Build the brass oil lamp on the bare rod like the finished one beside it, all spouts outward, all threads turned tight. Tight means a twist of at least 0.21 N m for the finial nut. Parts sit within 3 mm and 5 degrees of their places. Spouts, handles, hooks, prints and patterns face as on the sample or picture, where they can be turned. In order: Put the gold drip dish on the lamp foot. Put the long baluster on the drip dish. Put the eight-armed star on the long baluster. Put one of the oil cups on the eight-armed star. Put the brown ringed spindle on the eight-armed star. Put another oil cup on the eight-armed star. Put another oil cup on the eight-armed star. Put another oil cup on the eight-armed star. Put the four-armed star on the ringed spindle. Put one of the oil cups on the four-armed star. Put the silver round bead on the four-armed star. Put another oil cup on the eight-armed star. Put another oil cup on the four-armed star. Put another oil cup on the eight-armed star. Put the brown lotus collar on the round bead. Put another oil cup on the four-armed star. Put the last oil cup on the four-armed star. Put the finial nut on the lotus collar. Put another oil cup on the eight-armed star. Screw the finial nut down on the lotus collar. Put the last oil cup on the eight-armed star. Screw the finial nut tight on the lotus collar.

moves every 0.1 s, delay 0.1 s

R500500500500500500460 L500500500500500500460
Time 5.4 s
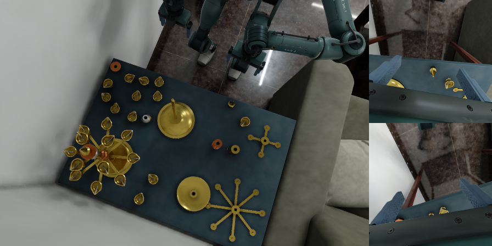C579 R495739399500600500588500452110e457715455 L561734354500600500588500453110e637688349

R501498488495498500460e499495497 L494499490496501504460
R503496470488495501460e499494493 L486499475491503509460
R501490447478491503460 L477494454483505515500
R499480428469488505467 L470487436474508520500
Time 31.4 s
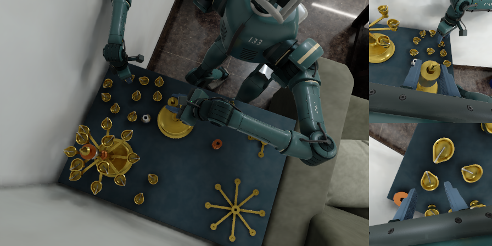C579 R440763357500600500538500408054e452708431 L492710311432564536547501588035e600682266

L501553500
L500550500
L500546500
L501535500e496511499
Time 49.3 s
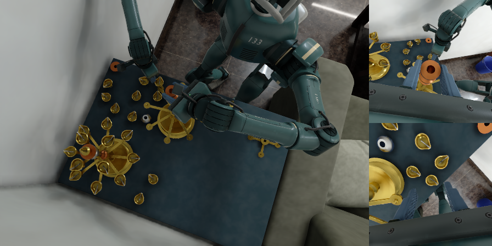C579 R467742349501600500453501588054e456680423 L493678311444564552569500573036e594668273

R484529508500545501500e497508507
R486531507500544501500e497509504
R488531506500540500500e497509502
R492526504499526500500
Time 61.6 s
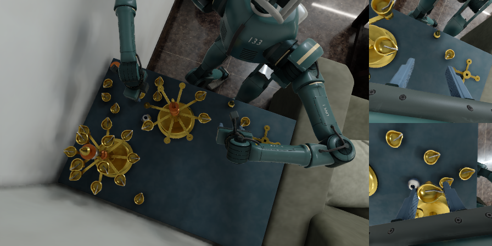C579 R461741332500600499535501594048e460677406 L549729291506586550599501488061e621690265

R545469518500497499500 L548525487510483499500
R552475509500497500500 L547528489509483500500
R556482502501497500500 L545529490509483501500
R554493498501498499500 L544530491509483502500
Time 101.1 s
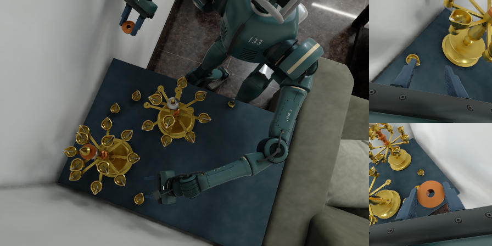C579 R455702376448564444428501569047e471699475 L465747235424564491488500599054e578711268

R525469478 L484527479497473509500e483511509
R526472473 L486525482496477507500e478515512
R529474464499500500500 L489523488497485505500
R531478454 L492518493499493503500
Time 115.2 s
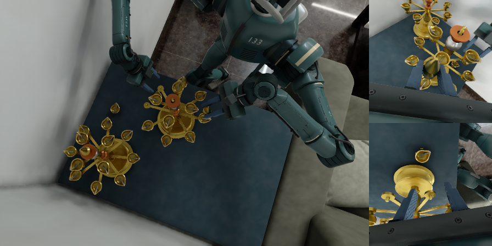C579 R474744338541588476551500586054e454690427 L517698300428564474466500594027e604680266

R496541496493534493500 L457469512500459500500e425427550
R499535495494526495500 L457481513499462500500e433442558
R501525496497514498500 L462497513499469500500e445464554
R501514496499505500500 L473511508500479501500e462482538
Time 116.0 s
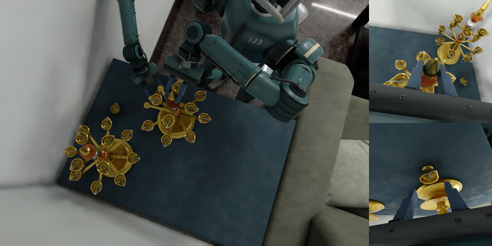C579 R473763336532581451584500554054e453695433 L493692308463564433412499548027e569655293

hold
hold
hold
R501507498 L500503500
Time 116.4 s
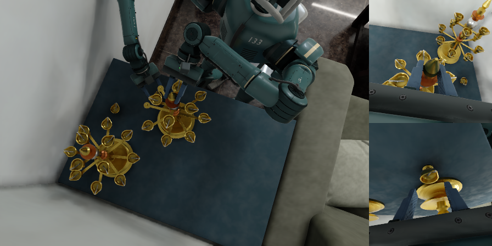C579 R473763336532581451584500554054e453695433 L493693308463564433412499548027e569656293

R503514496 L500506500
R503518496 L500508500499499499500
R503518497 L500507500
R502516497 L500507500500500500500
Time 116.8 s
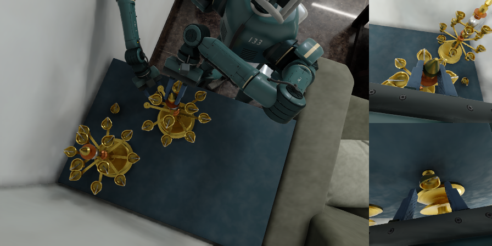C579 R473769334531582451584500554054e453697431 L493695308464564432412500547027e568656293

R502512497500500499500 L500506500
R501507499 L500504500
hold
R500500500 L500500500
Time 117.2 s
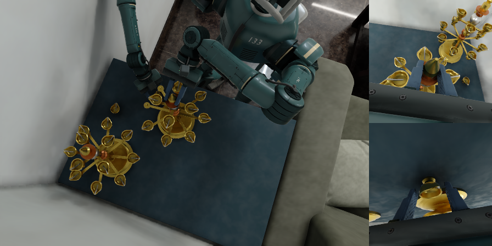C579 R474774333532581451584499554054e452700428 L493697308464564433412500548027e568657293

hold
L500500500500503500500
L499500501500517500500
L497500502500532500500
L497500502500541500500
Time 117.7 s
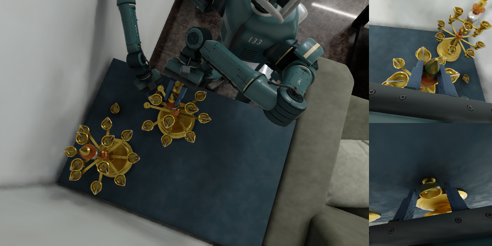C579 R474774333532581451584499554054e452700428 L493697308456564437418500557027e571658289

L497500503500544500500
L498500503500544500500e543532466
L499500504500544500500
L499500504500542499500
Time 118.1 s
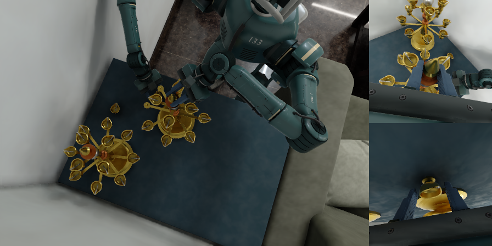C579 R474773333532581451584499554054e452700428 L492697309425564482476500597027e593673270

L500500503500540499500
L500500503500538500500
L500500503500538500500e492536491
L501500503500540500500
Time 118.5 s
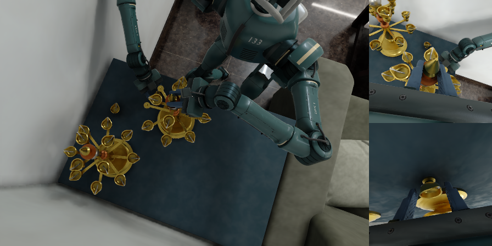C579 R474773333532581451584499554054e452700428 L492697310427564522529500596027e597684266

L501500503500542500500
L502500503500542500500
L502500502500540501500
L502500501501530501500
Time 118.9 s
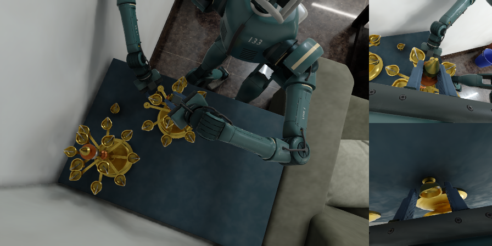C579 R474773333532581451584499554054e452700428 L493697312453564561579500561027e585695266

L501500501500515500500
L500500500500504500500
hold
hold
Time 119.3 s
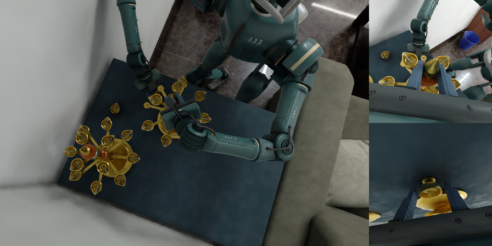C579 R474773333532581451584499554054e452700428 L494697312472563572593500536027e576697269

L500500500500500500513
hold
hold
hold
L499500500497493498500
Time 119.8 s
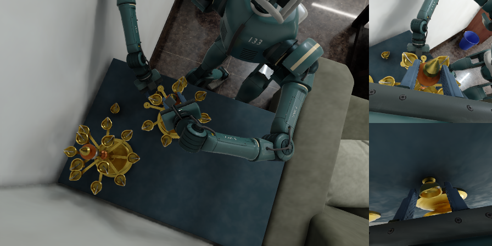C579 R474773333532581451584499554054e452700428 L493697312472563572593500536040e576697269

L499501498490478495500
L499501497486466491500
L500500497486459488500
L499501497488456485500
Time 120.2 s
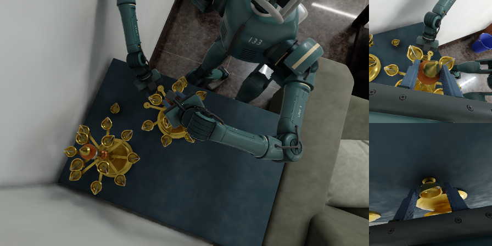C579 R474773333532581451584499554054e452700428 L493697311459574553579500562040e582690268

L500501497491455484500
L500501497494454484500
L501501498497454484500e484463525
L501500498500452484500
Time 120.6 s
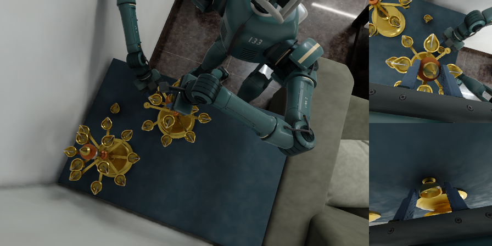C579 R474774333532581451584499554054e452700428 L493698310457589511523500597040e581674273

L502500499503452485500
L502501499505452487500
L502501500506451489500
L502500500507450492500
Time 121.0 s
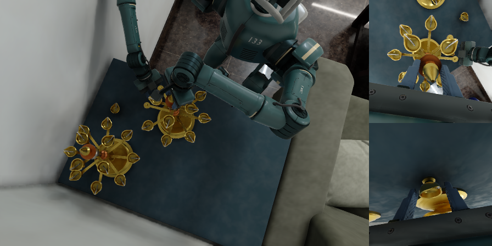C579 R474774333532581451584499554054e452700428 L494698309479597490453499588040e572662285

L501500500508451494500
L501500500508451496500e491494512
L501500501507449498500
L501500501506449499500
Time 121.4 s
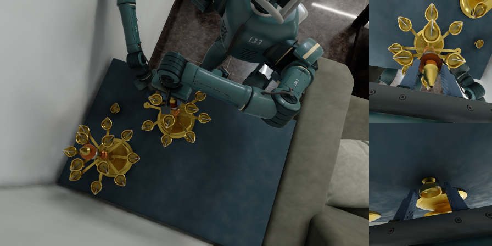C579 R474774333532581451584499554054e452700428 L494698309497600493406499533040e566660292

L500500500505449500500
L500500500503452501500
L500500500502456501500
L500500500501468501500
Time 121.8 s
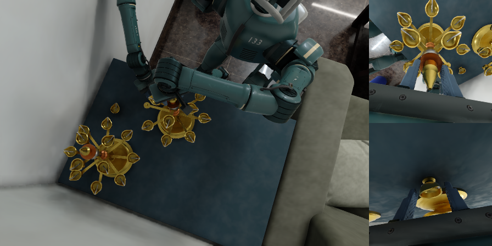C579 R474773333532581451584499554054e452700428 L494698310500600500413500451040e567657294

L500500500500484500500
L500500500500496500500
hold
hold
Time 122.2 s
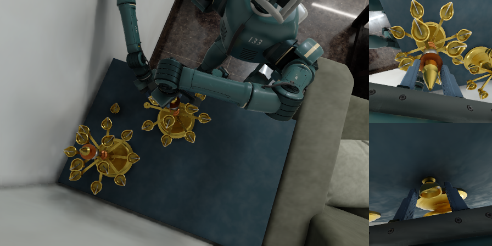C579 R474773333532581451584499554054e452700428 L494698310500600500426500433040e567656294

R500500500500500500460 L500500500500500500460
R500500500500500500460
R500500500500500500460
R500500500500500500460
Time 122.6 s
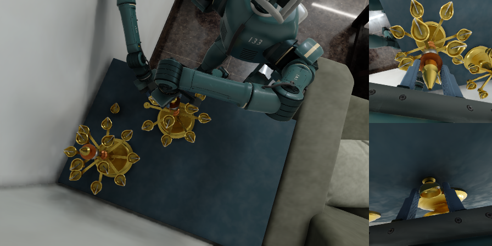C579 R474774333532581451584499554042e452700428 L494698310499600500425500433040e567656294

R500500500500500500490
R500500500500500500490
R500500500500500500490
hold
